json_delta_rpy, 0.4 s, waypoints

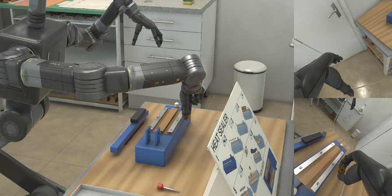R 620 -123 115, -2 0 -100, -4 100 0, 19, tips 15 29 124, 24 63 126, 6 63 125, -10 42 56, -22 42 51. L 386 428 195, 0 0 -100, -100 0 0, 96, tips 15 12 123, 21 -106 124, 4 -106 125, -13 -107 122, -28 -104 102. Base. Camera 736 -1506 753, -16 91 -39, 98 17 -1

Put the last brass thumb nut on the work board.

{"right": {"position": {"x": 21.4, "y": -6.4, "z": -40.0}, "rotation": {"roll": -0.2, "pitch": 0.1, "yaw": -19.3}, "grip": 0.06, "thumb": {"thumb_x": 0.6, "thumb_y": 14.1, "thumb_z": -4.1}, "index": {"index_x": -1.6, "index_y": -8.1, "index_z": -2.4}, "middle": {"middle_x": 0.0, "middle_y": -5.8, "middle_z": -2.1}, "ring": {"ring_x": -0.1, "ring_y": 0.2, "ring_z": -0.4}, "little": {"little_x": 0.4, "little_y": 0.0, "little_z": 0.0}}, "left": {"position": {"x": 0.0, "y": -0.2, "z": 0.1}, "rotation": {"roll": 0.1, "pitch": 0.0, "yaw": 0.0}}, "base": {"forward": -0.2, "left": 0.0, "turn_left": 0.0}}
